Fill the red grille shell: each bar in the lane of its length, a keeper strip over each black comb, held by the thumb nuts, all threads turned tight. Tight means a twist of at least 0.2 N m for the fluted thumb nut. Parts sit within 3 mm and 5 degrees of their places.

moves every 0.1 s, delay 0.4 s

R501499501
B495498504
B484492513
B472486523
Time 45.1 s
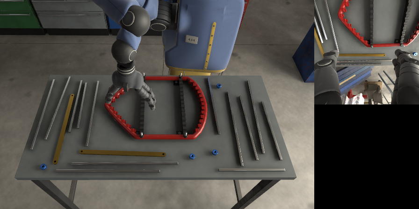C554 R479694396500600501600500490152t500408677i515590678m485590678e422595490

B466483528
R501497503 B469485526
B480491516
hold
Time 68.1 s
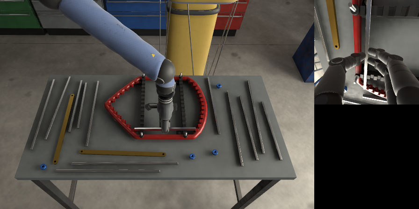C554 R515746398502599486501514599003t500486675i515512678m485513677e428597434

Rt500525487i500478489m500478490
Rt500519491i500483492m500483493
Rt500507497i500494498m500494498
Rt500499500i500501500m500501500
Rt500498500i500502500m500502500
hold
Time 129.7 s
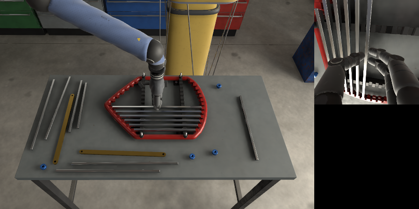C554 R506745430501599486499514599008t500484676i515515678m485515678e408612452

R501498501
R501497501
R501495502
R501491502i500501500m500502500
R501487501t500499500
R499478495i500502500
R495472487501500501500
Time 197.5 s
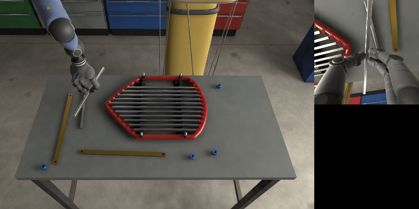C554 R425731442501600499406502533003t500487676i515513678m485513678e368593520

R549498515499519498500
R548498515499520498500e506505478
R548498515499520498500e509506474
R548499516499519498500e511509472
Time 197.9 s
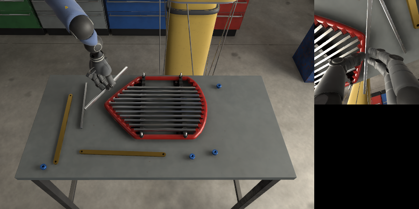C554 R445731449504600498418504558003t500487676i515513678m485513678e370595514

R549499516499519498500e514512468
R549499516498519498500e517513465
R549498515498519498500e521514461
R549499516499519498500e527515455
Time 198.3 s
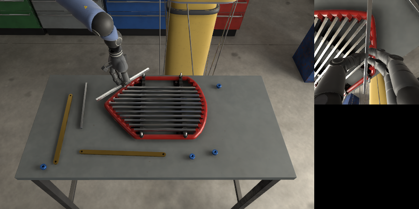C554 R465731454505600494438507578003t500487676i515513678m485513678e374598502

R548500516499519499500
R548501515499519499500e540525449
R546506515499519499500e545530451
R541513514499517500500e546531456
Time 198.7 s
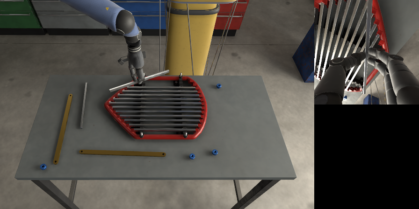C554 R485731461505599490463511592003t500487676i515513678m485513678e382604485

R528518510499511500500e534526475
R515520506499505500500e515520494
R504514503
hold
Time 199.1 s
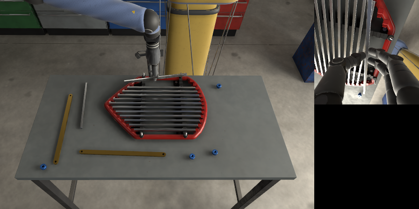C554 R504732467503599488490513599003t500487676i515513678m485513678e400614461

R501499501
hold
hold
hold
